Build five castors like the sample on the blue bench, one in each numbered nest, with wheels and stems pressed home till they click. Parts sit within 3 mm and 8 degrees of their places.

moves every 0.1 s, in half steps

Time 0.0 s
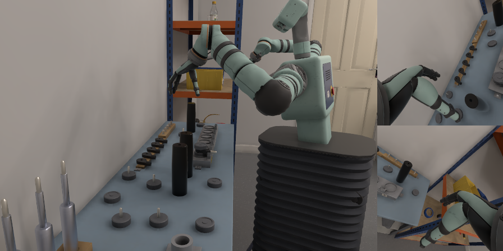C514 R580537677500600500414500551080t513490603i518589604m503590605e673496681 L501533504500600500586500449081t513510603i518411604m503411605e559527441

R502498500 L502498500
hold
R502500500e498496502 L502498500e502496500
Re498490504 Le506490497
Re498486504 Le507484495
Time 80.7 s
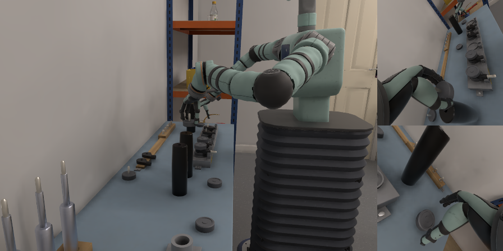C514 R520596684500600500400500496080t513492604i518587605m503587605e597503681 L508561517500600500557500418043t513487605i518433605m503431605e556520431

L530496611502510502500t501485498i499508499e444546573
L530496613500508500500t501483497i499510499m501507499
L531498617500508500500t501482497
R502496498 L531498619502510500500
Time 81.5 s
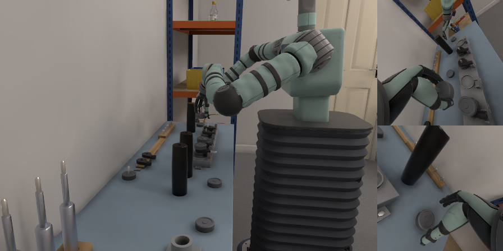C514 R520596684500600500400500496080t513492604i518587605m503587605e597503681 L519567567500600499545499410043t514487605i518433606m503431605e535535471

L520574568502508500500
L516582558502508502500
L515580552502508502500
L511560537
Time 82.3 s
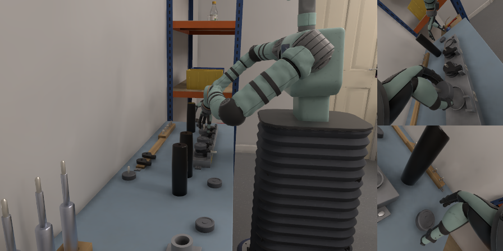C514 R520596684500600500400500496080t513492604i518587605m503587605e597503681 L523588583500600499538499407043t513487605i518433606m503431605e541546488

hold
L502498498
hold
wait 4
R501494494 L501498494
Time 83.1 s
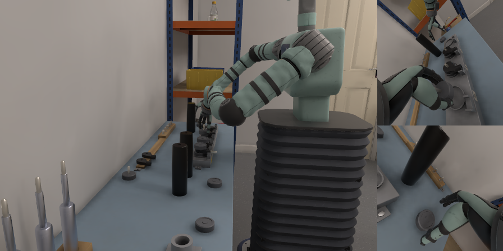C514 R520596684500600500400500496080t513492604i518587605m503587605e597503681 L523588583500600499538499407043t513487605i518433606m503431605e541547488

hold
L501498496
hold
hold
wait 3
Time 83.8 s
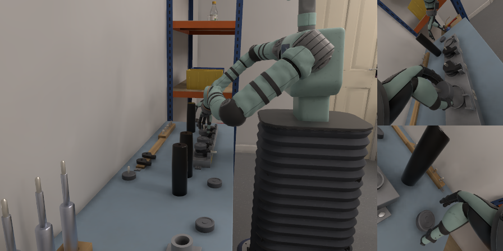C514 R520596684500600500400500496080t513492604i518587605m503587605e597502681 L523588582500600499538499407043t513487605i518433606m503431605e541547487

L504516499
L508534499
L506532499
L504522499
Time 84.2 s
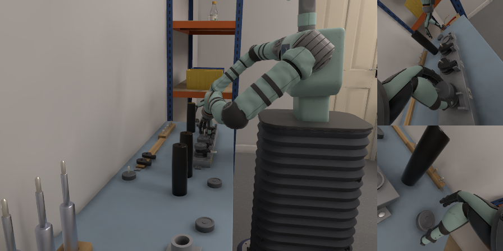C514 R520596684500600500400500496080t513492604i518587605m503587605e597502681 L524595582500600499538499407043t513487605i518433606m503431605e543549488

L504516497
L502512498
L502508498
L502506498
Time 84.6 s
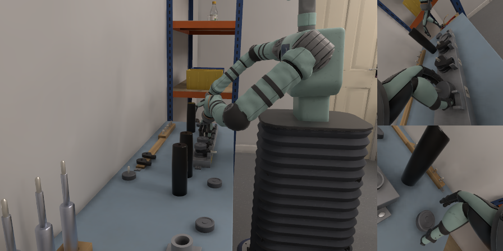C514 R520596684500600500400500496080t513492604i518587605m503587605e597502681 L524598582500600499538499407043t513487605i518433606m503431605e545550488

hold
hold
hold
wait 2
R503508495t500507500i500495500m500495499 L502498498t501491499i500505499m500504499
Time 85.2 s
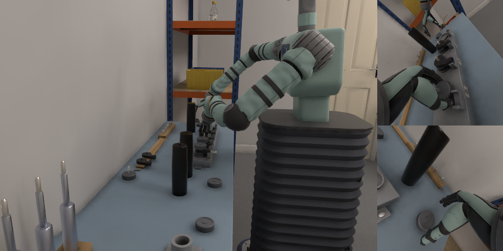C514 R520596684500600500400500496080t513493604i518586605m503587605e597502681 L524598582500600500538499407043t513487605i518433606m503431605e545551488

R503522494t500513500i500489500m500489499 Lt500501500i500501500m500501500
R501534494t500513500i500489500m500488500 Li500499500m500499500
R501540494t499511500i500489500m500487501 L502496498t500501500i500498500m500498500
R503530495t499512500i500488500m500488501 L502488498t500501500i500498500m500497500
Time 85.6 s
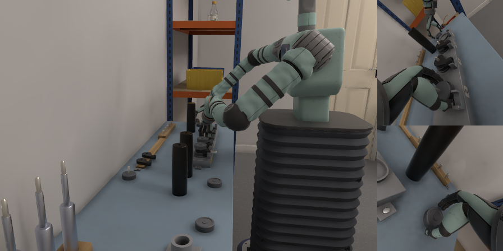C514 R520605683500600499400500496051t513508605i517572606m503572605e595509680 L524598582500600499538499407047t513489605i518431606m503429605e545551488

R502514498t500512500i500489500m500488500 L500478498t500502500i500497500m500497500
R502504498502500502500t500503500i500499500m500499500 L495464495502496500500t500509500i500492500m500492500
Rt501518497i500492499m501496499 L488454490502490500500t500512500i500489500m500490500
Rt503533491i500482496m501491497 L467452478500480500500m501493500
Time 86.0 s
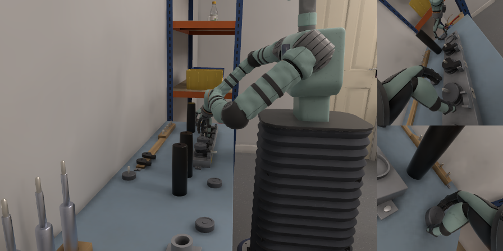C514 R520606683500600500400500496043t513512604i518567605m503568606e595510679 L521590581500600500543500410065t513499605i518422606m503420605e543549487

Rt504539486i499476494m501487496 L443456468498468500500m501498500
R501492496m500486496 L421468455500454500500
R501478494500498500500t504540485i499474493m500483496 L405482445500446500500
R502450486500492500500 L403490441500446502500
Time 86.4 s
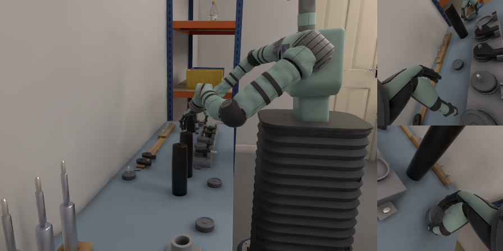C514 R520603682500600500400500494041t513513604i518567605m503568605e595509680 L503585570501600500572499430070t513502605i518419606m504419605e541546483

R504424473500484500500 L403494441500448502500
R507396461500474500500 L401496439500446502500
R507378451500468500500t503538486m501484496 L396498438498442502500
R506376445500466498500 L397506440498442502500
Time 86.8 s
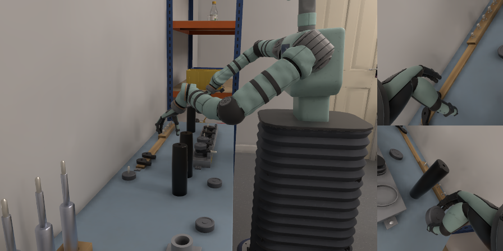C514 R521580674499600501403500475041t513513605i518567605m503568605e602496682 L480585557501600500594499466070t513502605i518419606m504419605e540544484

R506382443498466498500t503537487i499476494 L403514443500444502500
R507400434498466500500 L418526451500450502500
R507424424498468500500 L438536462498458502500
R509454408498474498500t503536487m501485496e494482497 L458532474498468502500
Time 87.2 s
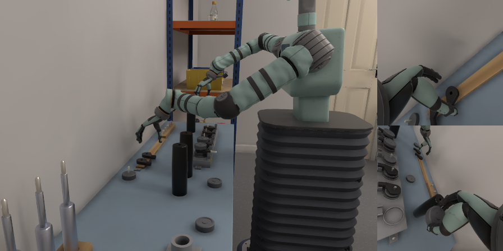C514 R523562659499600501412500452041t513513605i518567605m503568605e608487682 L463591548501600500600499501070t513502605i518419606m504419605e537542491

R511482393498482498500e479494497 L477524483498480502500
R511516389500490500500 L491512491500490502500
R513544389500494500500
R510560402
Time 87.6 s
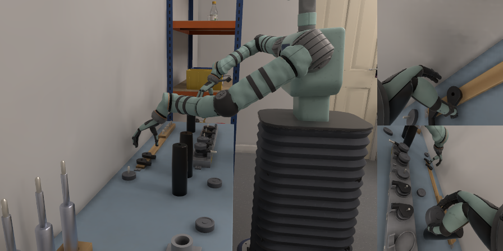C514 R525568636500600501416500446041t513513605i519567605m504568605e601489682 L461594546501600501600499508070t513502605i518419606m504419605e537541495

R509566420
R508550444
R505530465
R504514483
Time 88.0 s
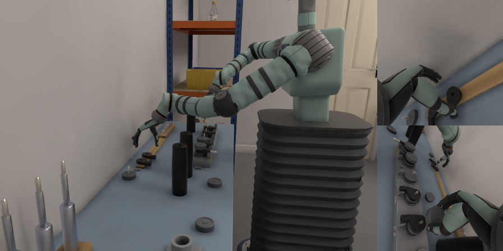C514 R526579625500600500416500446041t513513605i519567605m504568605e595500680 L461594546500600500600500508070t513502605i518419606m504419605e537541495

R503502493
hold
hold
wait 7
R512518498
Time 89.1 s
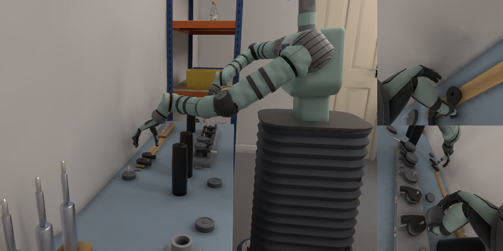C514 R526579625500600500416500446041t513513605i519567605m504568605e594500680 L461594546500600500600500508070t513502605i518419606m504419605e537541495

R522538497
R516536498
R506524497
R502520498
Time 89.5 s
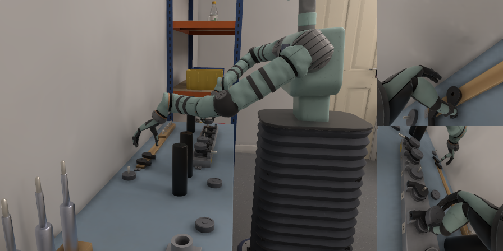C514 R528587625500600500416500446041t513513605i519567605m504568605e595505680 L461594546500600500600500508070t513502605i518419606m504419605e537541495

R502522498
R502524498
R502522498
R504520497
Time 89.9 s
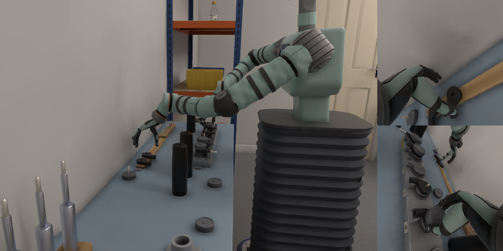C514 R528591625499600500416499446041t513513604i519566605m504567605e595509680 L461594546500600500600500508070t513502605i518419606m504419605e537541495

R502524500
Rt504538487
R504516501
R504500501t504539486
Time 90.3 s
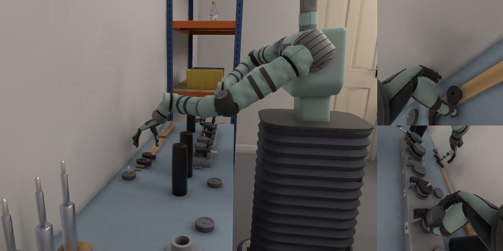C514 R528592625499600500416499446041t512512604i519565605m503567604e595510679 L461594546500600501600500508070t513502605i518419606m504419605e537541495

R502484502
R502484500
R504490497
hold
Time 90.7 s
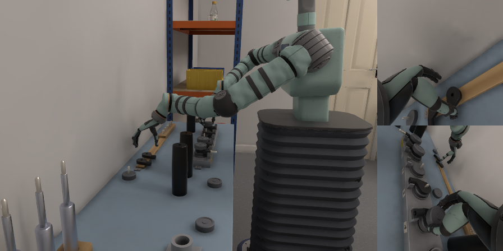C514 R528590625500600500416500446041t512513604i519566605m504568605e595508680 L461594546500600500600500508070t513502605i518419606m504419605e537541495

R504494497500500500500
hold
hold
R501502496t503530492i499482496m500489498 L502510500t500498500i500502500m500502500
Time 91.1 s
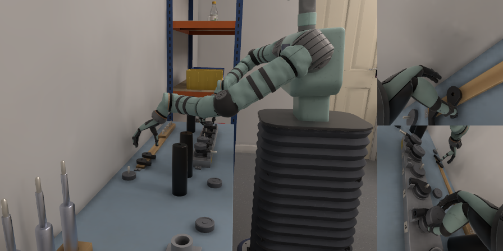C514 R529590625500600500416500446041t512513604i519566605m504568605e595508680 L461594546500600500600500508070t513502605i518419606m504419605e537541495

R501504496t501511499i499494500m500496500 L502524500t500492500i500507500m500508500
Rt500499500i500501500m500501500 L504534499t500489500i500511500m500512500
Rt500499500i500501500m500501500 L504540499t500489500i500511500m500512500
R502496498t500499500i500502500m500502500 L502530498t500489500i500511500m500512500
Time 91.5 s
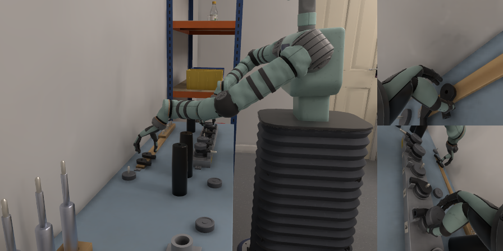C514 R528591625500600500416500446046t512510604i519568605m503569605e595509680 L461602547500600500600499508049t513492605i518430606m504430606e538542498

R502494498t500499500i500502500m500502500 L502516498498500502500t500490500i500511500
R500488498500502500500t500494500i500505500m500505500 Lt500491500i500505500m500506500
R494482503500506500500t500489500i499510500m500510500 Lt500501500m500501500
R478480513500518500500t500492500i499507500m500508500 Lt501487497i499510498m500506498
